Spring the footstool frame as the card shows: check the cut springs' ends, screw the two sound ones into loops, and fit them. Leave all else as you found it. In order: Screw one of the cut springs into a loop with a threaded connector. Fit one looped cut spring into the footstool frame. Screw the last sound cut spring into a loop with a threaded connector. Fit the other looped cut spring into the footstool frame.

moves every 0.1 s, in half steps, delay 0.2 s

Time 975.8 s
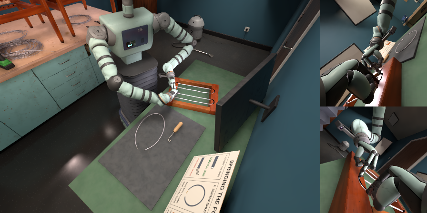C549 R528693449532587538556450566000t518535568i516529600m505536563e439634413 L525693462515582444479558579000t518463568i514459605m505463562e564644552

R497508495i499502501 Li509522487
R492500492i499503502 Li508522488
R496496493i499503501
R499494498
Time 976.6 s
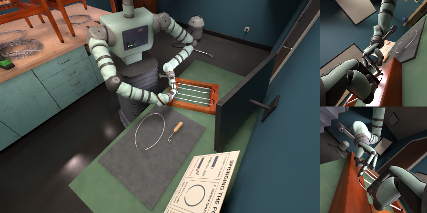C549 R527692447533587538556450566000t518536568i515536603m505536563e438633412 L525693461515582444479558579000t518463568i514461604m505463562e564644552

R505502505i500501500
R501506502i500501500
R500508500
R498508500i500499500 Li508520489
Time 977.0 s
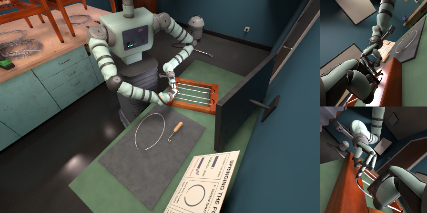C549 R529691448533587538556450566000t518537567i515539604m505536563e439633413 L525693461515582444479558579000t518463568i514460604m505463562e564644552

R498506500
R500506500i500499500
R500508500i500501500 Li507520489
R498508500
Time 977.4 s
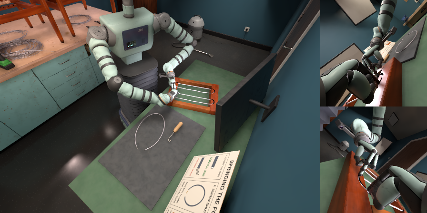C549 R529693448533587538556450566000t518537567i515539604m505536563e439635414 L525693461515582444479558579000t518463568i514460604m505463562e564644552

hold
R500506500 L498520501
hold
hold
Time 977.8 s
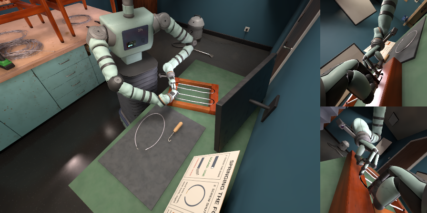C549 R529694448533586538556450566000t518537567i515539604m505536563e439635414 L525693461515582444479558579000t518463568i514460605m505463562e564644552

L498514501
L498508500
L498502500
L496496501
R500500502 L498492501i506515491e506492493
R500494502i499502501 L500488502500502500500i505511493
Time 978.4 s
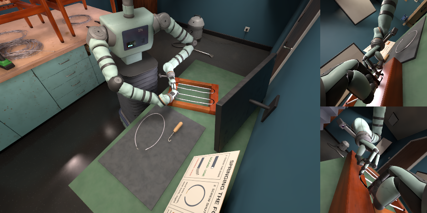C549 R529694448533586538556450566000t518537567i515539604m505536563e439635414 L525693461515582445479557580000t518463568i516467602m505463562e564644552

R498490501 L507490504498508500500i504508495
R498486501i499504501 L516494504494514499500i499494503
R498484501i500502501 L519494505490518498500i497488506
R498486501i500501500 L522494503490518500500i498493504
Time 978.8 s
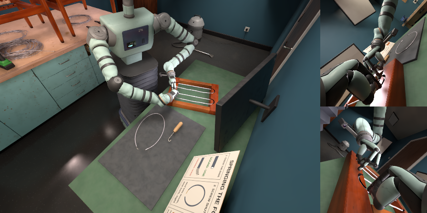C549 R529693448533587538556450566000t518537567i515539604m505536563e439634413 L526691461513582445481557580000t518464568i517474598m505463562e566641552

R493490504494512507500 L518498500492516500500i499494503
R488492507491524512500 L513502499492514498500i499497501
R486490509490530514500i500499500 L511502498494514499500
R486492509490530514500i500498499 L509502498494514501500
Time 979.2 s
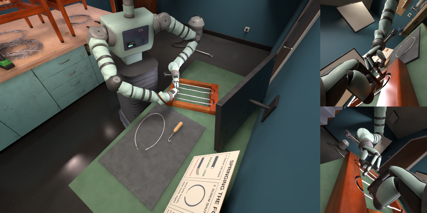C549 R529691449532588535560453565000t518537567i515540604m505536563e438631411 L530691461506578438492562578000t518463568i515463604m505463562e569635554

R487492509490530514500i500499500 L506504499
R489492512490530514500 L502506500
R487492509488530514500 L498508501
R487492509490528516500 L498508501
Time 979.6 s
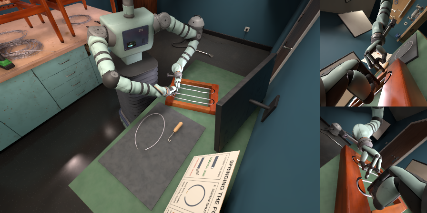C549 R526690450528594521578465552000t518537567i515539604m505536563e438619406 L533692461501575434499566575000t518463568i515462604m505463562e570633555

R492496508492526517500 L498506501
R496500507494526517500 L498506500
R496500507495526519500e561442544 L498506500
R496500509497524520500e560444550 L498506500i500498501
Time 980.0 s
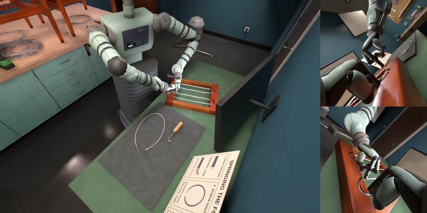C549 R524689452521597509591478535000t518537567i514540605m505536563e450601409 L533694461501575434499566575000t518463568i515462604m505463562e570634555

R498500510497524520500e553454552 L498506500
R498500508495524519500e545462550 L498506500i500498501
R498500508495524519500e538470546
R498500508497524520500e536472548
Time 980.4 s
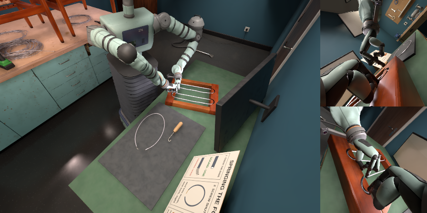C549 R523690453507600504598492516000t518537567i514540605m505536563e462590419 L533695461501575434499566575000t518462567i515460604m505463562e569634555

R498500508497526520500e535472552 Li499499500
R496502507496524517500e531482549
R497504503498514510500e516492527
R498506501 Lt500502501i499497501
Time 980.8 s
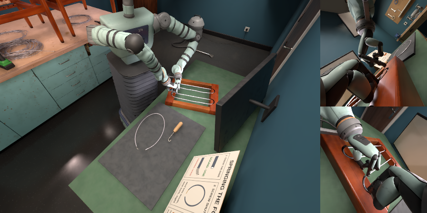C549 R522691455492600501600508497000t518537567i514540605m505536563e470584429 L533695461501575434499566575000t518462567i515460605m505463562e569634555

R498508500e498512493
R498506500e495514488
R500504500e496514491
R500506500i500501500e496516491 Lt500502502
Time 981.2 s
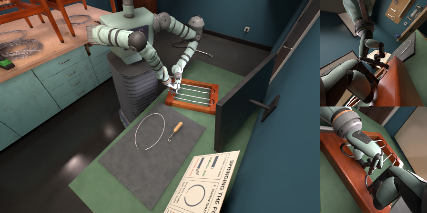C549 R522692455488599501599512491000t518537567i514540605m505536563e472584432 L533695461501575434499566575000t518462567i514460605m505463562e569634555

R498508500e496518491
R496510501e495520488
R496512501i500502501e495522488 Lt500503502
R496514501i499503501e496522491
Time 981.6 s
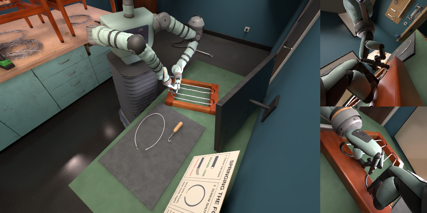C549 R522693455488599501599512491000t518537567i515537603m505536563e471587430 L533695461501575434499566575000t518462567i514460605m505463562e569634555

Re498520493
Ri499505502
hold
Ri499506502
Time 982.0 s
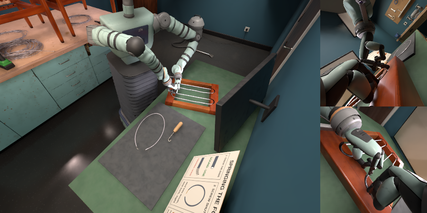C549 R523693455489599501599511491000t518537567i515535603m505536563e470588428 L533695461501575434499566575000t518462567i514460605m505463562e569634554

Ri499508503
Ri498511503 Lt500504502
L499504498
R493504502i498512504 L499496498e503494495
R493496502501500496500e488512483 L498486500t500504503
R496488501499500494500i498510503e480512472 L499480498
R496478499499500494500i499508502e483506477 L500474500500500498500t500499499i500501500
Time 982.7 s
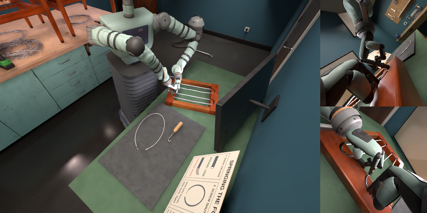C549 R522693455488599501599512491000t518537567i515537604m505536563e470588428 L533694461501576435499565576000t518464568i514460605m505463562e570634554

R503466495498500489500 L507464512506494499500t500498498
R511458488498500483500i500498499 L513456524512488501500
R512456484498500481500i501495499 L516454529516488502500
R512458482499500479500i501495499 L518456527516488502500i500501500
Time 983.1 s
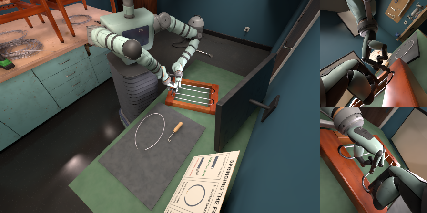C549 R523689455494600500599506491000t518537567i514546606m505536563e465588422 L534689462502577436497564577000t518465569i514459605m505463562e572630555

R514458483499500479500 L519456525516486500500
R514460483498500481500 L517458523515488499500
R507474489498500489500 L509474514508492500500
R500490498499500496500 L501490506
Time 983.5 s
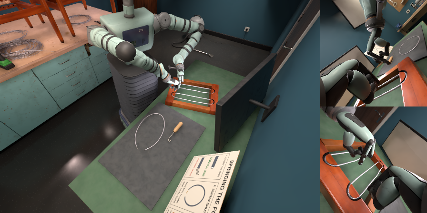C549 R527679451509600499599491491000t518537567i515540605m505536563e459588416 L539680468507585447488553584000t518463568i514460605m505463562e574618560

L498498501500500500500
hold
L498498500
hold
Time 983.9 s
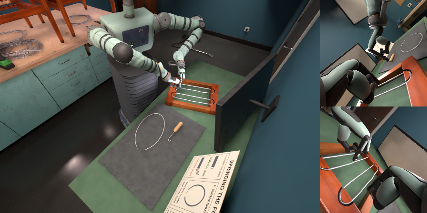C549 R528676449514599498599486491000t518537567i515540605m505536563e457588414 L540677470509586450485550585000t518463568i515461604m505463562e575615562

R496500501 L496496501
hold
hold
hold
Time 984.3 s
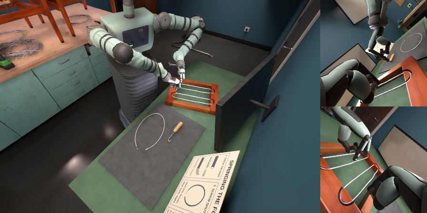C549 R528676449514599498599486491000t518537567i515540604m505536563e456588414 L540677470509586450486550585000t518463568i515461604m505463562e575615562

R490492483501490488500 L505492512500498500500
R483488467502482476500 L515486524498496500500e500472518
R478488462502480474500 L516486527496496499500
R479488460503480472500 L516486527
R480488462503480472500 L518486529496498499500
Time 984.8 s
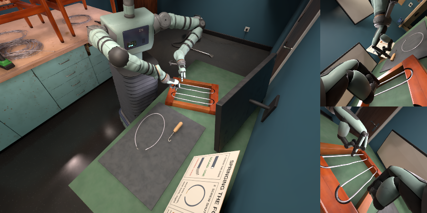C549 R527675446523597500597477497000t518537567i515540604m505536563e449592408 L542675473509586450484551585000t518463568i515461604m505463562e575612564

R482488463503478472500 L518486529496496499500
R482488463503478472500 L518488529498496500500
R480490462502482474500 L517488525496496499500
R485494476502488484500 L509490514
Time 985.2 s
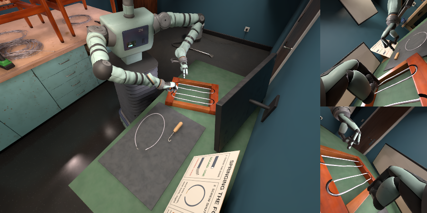C549 R524673438541591507590458512000t518537567i515540604m505536563e431604400 L546673479511585448483553583000t518463568i515461604m505463562e573605570

R492498490499496494500
L500498502
hold
hold
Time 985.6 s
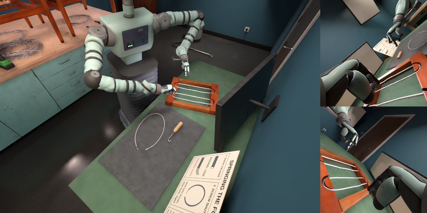C549 R522671432551585512583448519000t518537567i515540604m505536563e418615399 L549671483512584447481554582000t518463568i515461604m505463562e572602573

hold
R498496501
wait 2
R498494501
R498486501e497498503 L498488500e496500509
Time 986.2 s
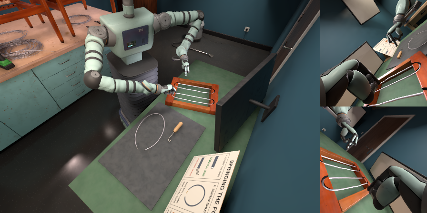C549 R522671433551585512583447519000t518537567i515540604m505536563e418616399 L549671483512584447481554582000t518463568i515461604m505463562e572602573

R498472501e489492510 L498472500e486494523
R498456501e488482516 L497458503e482486533
R496446501e488470514 L497446503e479480534
R496446501e493464511 L496444501e480480530
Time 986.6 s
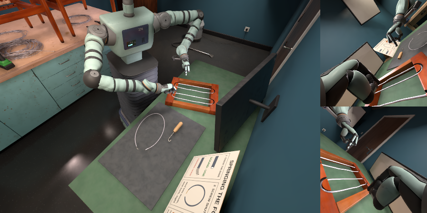C549 R522668433551585512583447519000t518537567i515540604m505536563e417614400 L549669482512584447481554582000t518463568i515461604m505463562e571601576

R498454500e495466511 L498454500e482486524
R500460500e497468512 L500460500e482488522
R498460500e498466510 L498460500e482490522
R498462500e498468510 L498462500e480494524
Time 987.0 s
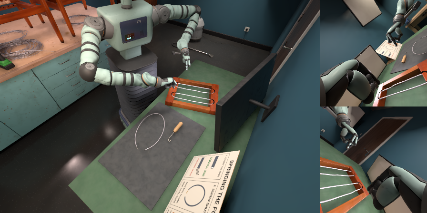C549 R522657433551585512583447519000t518537567i515540604m505536563e415606402 L549657483512584447481554582000t518463568i515461604m505463562e566596583

R498462501e498468510 L498460501e475500527
R496466501e498470510 L496464501e468510529
R496478501e499480512 L496478501e462526528
R498492500e500496508 L498492501e468530521
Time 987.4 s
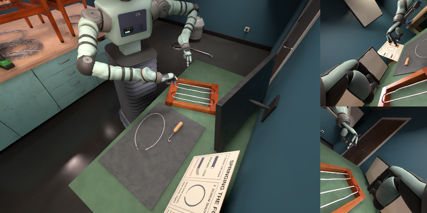C549 R522649433551585512583447519000t518537567i515540604m505536563e414598404 L549649483512584447481554582000t518463568i515461604m505463562e562594589

Le486518509
hold
hold
hold
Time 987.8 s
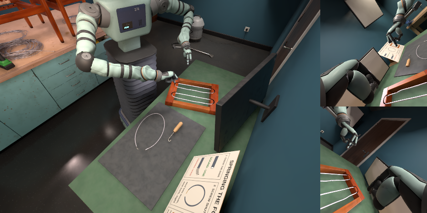C549 R522647433551585512583447519000t518537567i515540604m505536563e414596406 L549647483512584447481554582000t518463568i515461604m505463562e555599593

Lt500499501i500498501
Lt499500511i499488503m500500507
Lt498512529i500471504m499494523
Lt496535535i501459501m498471539
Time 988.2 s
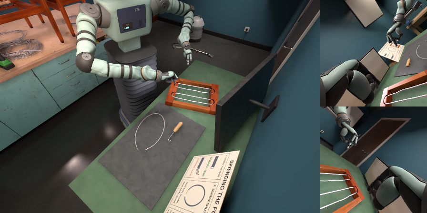C549 R522646433551585512583447519000t518537567i515540604m505536563e414596406 L549646483512584447481555582000t518463568i515460604m505463562e555599593

Lt496545525i503462497m498452535
Lt497535510i504476496m499459520
Lt499519499m500471504
Lt500508498m501487499
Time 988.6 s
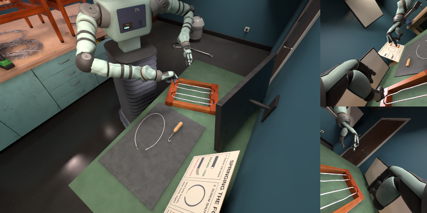C549 R522646433551585512583447519000t518537567i515540604m505536563e414596406 L549646483512584447481555582046t514490605i515422607m503440601e555599593

hold
hold
hold
Rt499500506i499508502m500500503
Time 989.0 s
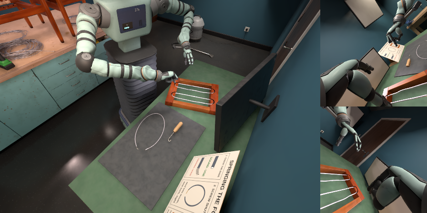C549 R522646433551585512583447519000t518537567i515540604m505536563e414596406 L549646483512584447481555582081t513510603i518412605m504411605e555599593

Rt498493524i499520504m500504518
Rt496474536i501539502m499523536
Rt496458530i503538500m498544538
Rt497459514i504531496m498544524
Rt499476502m501530508
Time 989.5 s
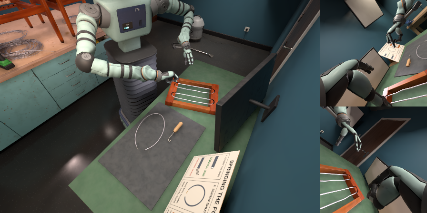C549 R522646433551585512583447519004t516532589i514558608m505540581e414596406 L549646483512584447481555582081t513510603i518412605m504411605e556599593

Rt499489498m501515500
Rt500495499m501509500
Rt500496499
Ri500503499m500503500
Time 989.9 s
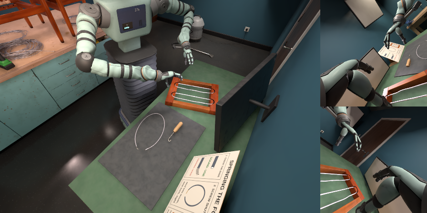C549 R522646433551585512583447519079t513493604i518586605m503584606e414596406 L549646483512584447481555582081t513510603i518412605m504411605e555599593

hold
hold
hold
hold
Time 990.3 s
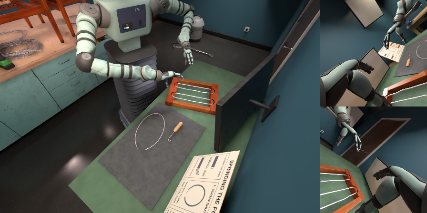C549 R522646433551585512583447519081t513489603i518588605m504589606e414596406 L549646483512584447481555582081t513510603i518412605m504411605e556599593

hold
hold
hold
hold
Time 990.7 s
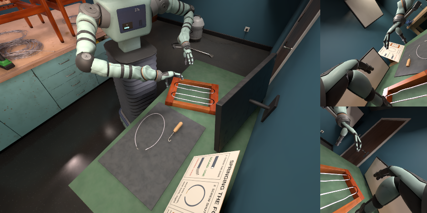C549 R522646433551585512583447519081t513489603i518589604m504590606e414596406 L549646483512584447481555582081t513510603i518412605m504411605e556599593

hold
hold
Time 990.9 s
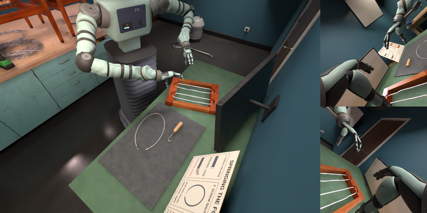C549 R522646433551585512583447519081t513489603i518589604m504590606e414596406 L549646483512584447481555582081t513510603i518412605m504411605e556599593

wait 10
R498498501
done
